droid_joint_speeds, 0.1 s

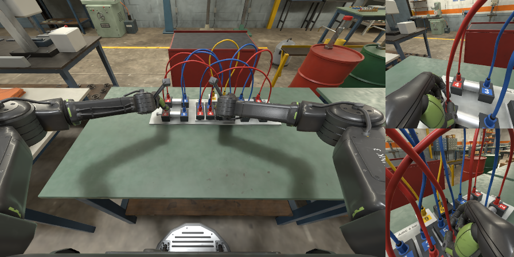R joints 83 29 -100 91 -153 75 -35, 650 -133 78, 55 30 -78, 57 -82 8, 2, tips 17 34 106, 19 59 107, 6 44 75, -10 40 66, -22 39 60. L joints 87 36 -103 93 33 -56 127, 641 130 78, 37 -42 -83, -81 -58 -7, 2, tips 18 -34 107, 19 -60 108, 6 -43 74, -10 -40 66, -21 -39 60. Torso joints 411. Base. Head 0 49. Camera 102 0 527, 66 0 -75, 0 -100 0

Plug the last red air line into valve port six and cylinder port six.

[0.00, 0.00, 0.00, 0.00, 0.00, 0.00, 0.00, 0.98, 0.000, -0.013, -0.009, 0.000, -0.016, -0.009, 0.000, -0.010, -0.011, 0.000, 0.000, 0.000, 0.000, 0.000, 0.000, 0.00, 0.00, 0.00, 0.00, 0.00, 0.00, 0.00, 0.97, 0.000, 0.021, -0.009, -0.002, 0.014, -0.009, 0.000, 0.000, 0.000, 0.000, 0.000, 0.000, 0.000, 0.000, 0.000, 0.000, 0.000, 0.000, 0.00, 0.00, 0.00]
